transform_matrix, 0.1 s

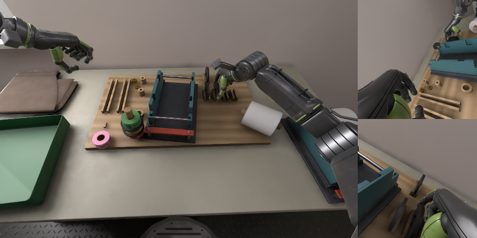R 635 -159 61, -1 21 -98, 100 4 0, 44, tips 16 7 124, 15 89 126, 6 43 67, -10 40 60, -21 40 54. L 567 305 220, 7 -18 -98, -70 69 -18, 11, tips 17 -28 106, 18 -66 107, 6 -43 74, -10 -40 66, -21 -39 59. Base. Head 0 52. Camera 99 1 546, 62 0 -79, 0 -100 0
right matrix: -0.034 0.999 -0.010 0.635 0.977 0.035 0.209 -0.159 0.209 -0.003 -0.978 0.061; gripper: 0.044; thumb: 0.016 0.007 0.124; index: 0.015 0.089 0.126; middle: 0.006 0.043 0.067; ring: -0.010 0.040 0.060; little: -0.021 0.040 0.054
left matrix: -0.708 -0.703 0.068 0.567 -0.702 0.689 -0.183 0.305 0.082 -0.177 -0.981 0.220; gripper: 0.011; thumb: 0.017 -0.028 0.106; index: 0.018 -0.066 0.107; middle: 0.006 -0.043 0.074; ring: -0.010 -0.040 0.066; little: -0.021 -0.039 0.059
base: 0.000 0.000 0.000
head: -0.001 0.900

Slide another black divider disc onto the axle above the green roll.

right matrix: -0.034 0.999 -0.010 0.635 0.977 0.036 0.209 -0.159 0.210 -0.002 -0.978 0.070; gripper: 0.029; thumb: 0.016 0.021 0.123; index: 0.016 0.077 0.126; middle: 0.006 0.043 0.064; ring: -0.010 0.041 0.057; little: -0.021 0.041 0.052
left matrix: -0.708 -0.703 0.068 0.568 -0.701 0.689 -0.183 0.305 0.082 -0.177 -0.981 0.220; gripper: 0.012; thumb: 0.018 -0.028 0.106; index: 0.017 -0.066 0.107
